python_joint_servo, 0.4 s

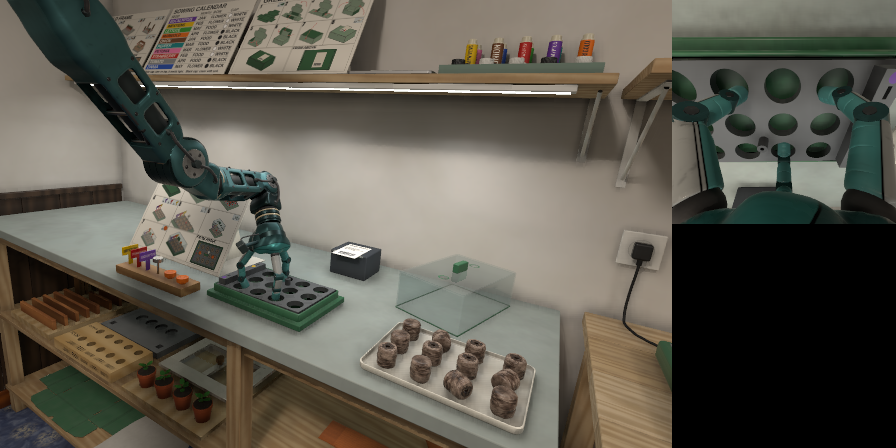R joints -4 34 48 -33 -104 -57, 517 -26 40, 0 0 -100, 50 86 1, 92, tips 0 -55 153, 46 26 153, -48 28 153. Torso joints 814. Base. Camera -162 -598 421, 84 49 -24, 51 -85 7
arm.servo_j([-0.072, 0.588, 0.838, -0.575, -1.818, -1.001])
arm.gripper.move(0.092)
arm.move_thumb(0.000, -0.055, 0.153)
arm.move_index(0.046, 0.026, 0.153)
arm.move_middle(-0.048, 0.028, 0.153)
torso.move(0.814)
base.move(0.000, 0.000, 0.000)

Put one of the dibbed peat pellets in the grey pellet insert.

arm.servo_j([-0.073, 0.569, 0.949, -0.591, -1.895, -1.054])
arm.gripper.move(0.109)
arm.move_thumb(0.000, -0.063, 0.153)
arm.move_index(0.053, 0.031, 0.153)
arm.move_middle(-0.055, 0.031, 0.152)
